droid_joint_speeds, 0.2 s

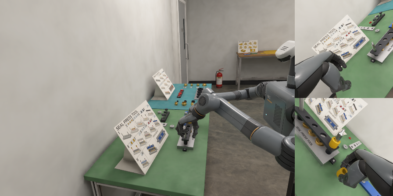R joints -4 67 -3 127 48 -66 32, 514 -343 50, 0 0 -100, 100 9 0, 18, tips 17 31 122, 25 66 124, 6 67 124, -13 40 58. L joints 60 71 -45 121 71 -72 40, 581 147 205, 0 0 -100, -92 39 1, 41, tips 17 -18 123, 26 -75 124, 6 -76 124, -13 -40 66. Torso joints 623. Base. Camera 604 1029 721, 18 -93 -33, -98 -15 -10

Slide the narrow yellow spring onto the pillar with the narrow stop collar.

[0.06, 0.16, 0.32, 0.28, 0.40, -0.29, -0.03, 0.96, 0.000, 0.000, 0.000, 0.000, 0.000, 0.000, 0.000, 0.000, 0.000, 0.000, 0.000, 0.000, 0.00, 0.00, 0.00, 0.00, 0.00, 0.00, 0.00, 0.57, 0.000, 0.000, 0.000, 0.000, 0.000, 0.000, 0.000, 0.000, 0.000, 0.000, 0.000, 0.000, 0.000, 0.000, 0.000, 0.00]
